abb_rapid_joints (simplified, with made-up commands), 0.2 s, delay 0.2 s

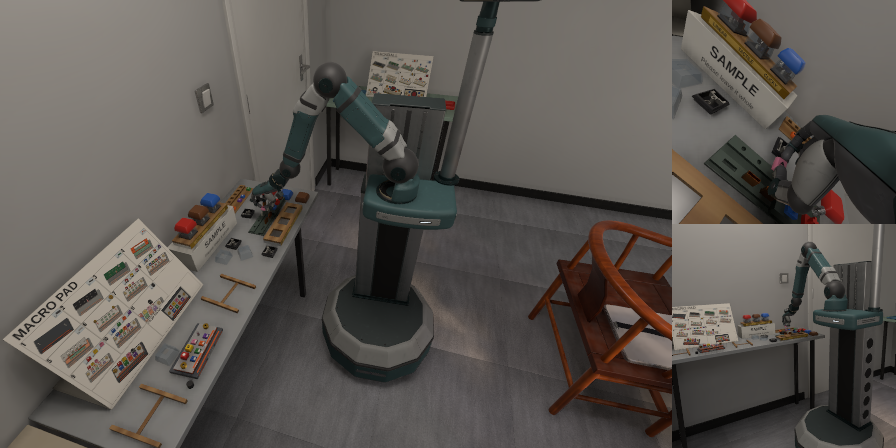R joints 94 37 123 -21 0, 35 -513 823, 0 -6 -100, -8 -100 6, 4, tips 17 33 107, 18 60 108, 7 44 63. Torso joints 617. Base. Camera 1057 -22 1691, -74 -14 -65, -19 98 1
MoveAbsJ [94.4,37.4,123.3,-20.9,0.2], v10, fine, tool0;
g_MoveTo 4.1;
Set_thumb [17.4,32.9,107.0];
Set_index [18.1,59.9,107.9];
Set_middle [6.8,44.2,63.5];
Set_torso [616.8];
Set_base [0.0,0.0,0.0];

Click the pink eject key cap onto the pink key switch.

g_MoveTo 0.0;
Set_thumb [18.4,40.9,102.0];
Set_index [19.1,53.2,104.6];
Set_middle [6.8,45.2,62.5];
Set_base [86.8,-0.1,-0.2];
